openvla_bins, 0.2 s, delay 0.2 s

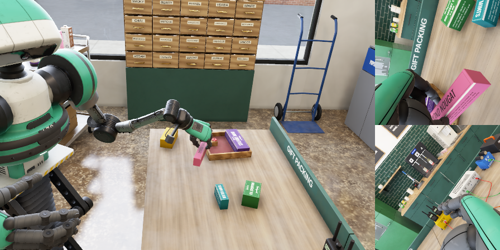R -221 118 525, 66 -23 71, 72 44 -53, 96, tips 15 -12 123, 21 106 124, 4 106 125, -13 107 122, -28 104 102. L 60 84 1273, 11 53 84, -96 -17 23, 12, tips 15 -28 124, 16 -64 126, 7 -45 63, -10 -43 56, -22 -41 51. Base. Camera 769, 5 -88 -47

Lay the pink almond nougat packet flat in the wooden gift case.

128 128 128 128 128 128 255 128 128 128 128 128 128 128 128 128 128 128 128 128 128 128 136 116 150 131 104 116 0 128 128 128 128 128 128 128 128 128 128 128 128 128 128 128 128 128 128
